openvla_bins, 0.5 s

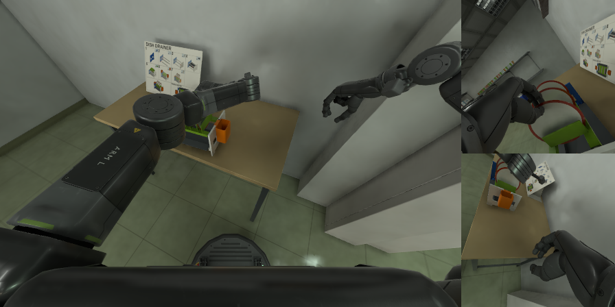R 335 -124 503, 0 59 81, -58 -66 48, 20, tips 14 29 125, 24 64 125, 6 64 125, -10 40 66, -22 39 60. L -117 -212 635, -52 35 78, 79 54 28, 1, tips 15 -40 123, 23 -55 124, 6 -55 124, -10 -43 56, -21 -40 53. Base. Head 0 52. Camera 627, 0 -59 -81

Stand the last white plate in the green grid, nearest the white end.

128 128 128 128 128 128 52 128 128 128 128 128 128 128 128 128 128 128 128 128 128 128 128 128 129 128 128 128 16 127 139 131 129 122 129 128 123 129 128 128 128 127 128 128 128 128 128 128 128
